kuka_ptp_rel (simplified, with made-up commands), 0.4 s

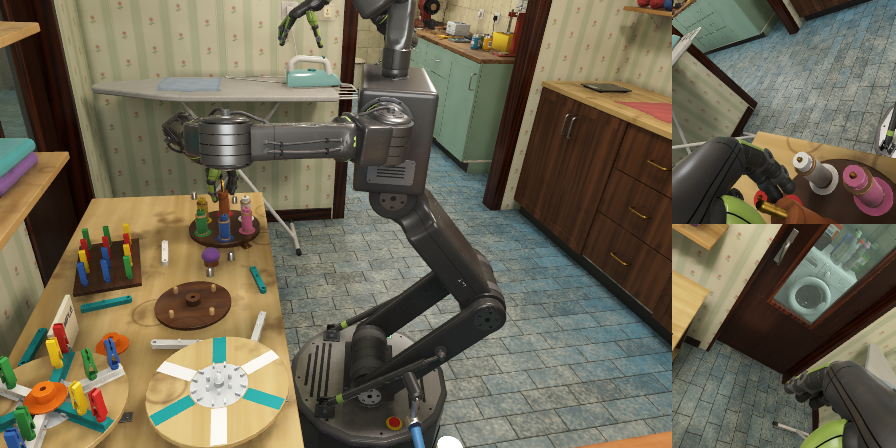R joints 46 111 3 115 113 -92 24, 288 -400 1207, 0 0 -100, 100 0 0, 96, tips 15 -12 123, 21 106 124, 4 106 125, -13 107 122, -28 104 102. L joints 95 30 -105 90 129 -60 -69, 434 40 891, 0 1 -100, 41 91 1, 40, tips 15 -19 124, 23 -75 125, 7 -74 125, -10 -40 66, -22 -40 60. Torso joints 373. Base. Camera 106 1141 1437, 2 -87 -49, -100 -6 5

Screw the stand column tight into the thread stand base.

R: PTP_REL {A1 0.42, A2 -0.31, A3 -0.50, A4 0.21, A5 -0.29, A6 -0.02, A7 0.06}
L: PTP_REL {A1 11.01, A2 3.21, A3 -14.11, A4 14.13, A5 -13.72, A6 25.08, A7 40.38}
L: GRIP(40.3)
SET_torso({t1 1.6})
